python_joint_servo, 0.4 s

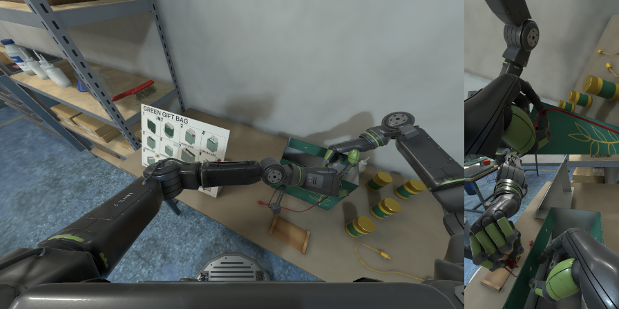R joints 43 60 -35 74 119 -103 -38, 385 -342 973, -59 28 -76, 44 90 0, 15, tips 15 26 124, 15 68 126, 6 44 74, -10 40 66, -21 40 60. L joints 60 -3 -88 85 91 -15 -67, 332 -319 965, 28 -71 -65, 53 67 -51, 3, tips 18 -33 107, 18 -58 108, 7 -45 62, -10 -43 56, -22 -42 51. Torso joints 448. Base. Head 0 50. Camera 100 -4 1413, 64 0 -77, 0 -100 0
right.servo_j([0.756, 1.044, -0.609, 1.297, 2.069, -1.799, -0.668])
right.gripper.move(0.015)
right.move_thumb(0.015, 0.026, 0.124)
right.move_index(0.015, 0.068, 0.126)
right.move_middle(0.006, 0.044, 0.074)
right.move_ring(-0.010, 0.040, 0.066)
right.move_little(-0.021, 0.040, 0.060)
left.servo_j([1.052, -0.058, -1.531, 1.490, 1.586, -0.270, -1.168])
left.gripper.move(0.003)
left.move_thumb(0.018, -0.033, 0.107)
left.move_index(0.018, -0.058, 0.108)
left.move_middle(0.007, -0.045, 0.062)
left.move_ring(-0.010, -0.043, 0.056)
left.move_little(-0.022, -0.042, 0.051)
torso.move(0.448)
base.move(0.000, 0.000, 0.000)
head.move(-0.001, 0.871)

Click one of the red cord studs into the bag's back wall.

right.move_thumb(0.015, 0.026, 0.125)
right.move_index(0.015, 0.068, 0.125)
left.gripper.move(0.000)
left.move_thumb(0.018, -0.040, 0.103)
left.move_index(0.019, -0.050, 0.105)
left.move_middle(0.007, -0.044, 0.063)
head.move(0.000, 0.871)
